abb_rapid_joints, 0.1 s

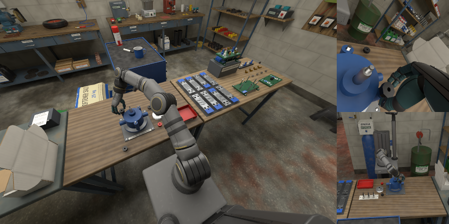R joints 5 60 41 45 1 91 -101, 527 186 134, 0 0 -100, -54 84 -1, 33, tips 13 16 105, 20 62 106, 6 61 105. Torso joints 513. Base. Camera 9 125 659, 56 -28 -78, -45 -89 0
MoveAbsJ [5.1,59.6,41.4,44.6,1.1,91.5,-101.2], vmax, fine, tool0;
g_MoveTo 32.8;
Set_thumb [13.2,15.9,104.6];
Set_index [19.9,61.5,105.5];
Set_middle [5.6,61.1,105.0];
Set_torso [513.0];
Set_base [0.0,0.0,0.0];

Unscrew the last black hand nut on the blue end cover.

MoveAbsJ [15.9,43.9,40.7,72.9,10.1,62.7,-81.6], vmax, fine, tool0;
g_MoveTo 38.7;
Set_thumb [13.1,13.9,104.6];
Set_index [19.9,64.5,105.5];
Set_middle [5.6,64.5,105.0];
Set_base [0.0,-0.1,0.0];
